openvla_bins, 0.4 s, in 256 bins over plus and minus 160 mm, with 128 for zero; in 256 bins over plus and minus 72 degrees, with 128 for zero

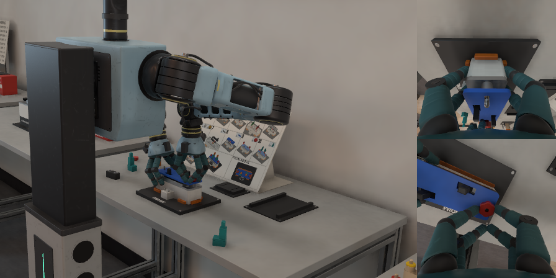R -56 120 1582, -3 97 24, 91 13 -39, 23, tips 18 -19 131, 19 20 131, -19 8 128, -19 -6 128. L -139 135 1705, 20 98 -1, 74 -14 66, 52, tips 19 34 131, 19 -34 131, -19 -34 131, -19 34 131. Base. Camera 1422, 4 -97 -25

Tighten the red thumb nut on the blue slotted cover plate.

140 128 130 131 49 108 82 128 123 128 128 132 128 128 140 131 128 115 131 128 128 128 128 128 128 83 128 128 128 128 128 128 128 128 128 128 128 128 128 128 128
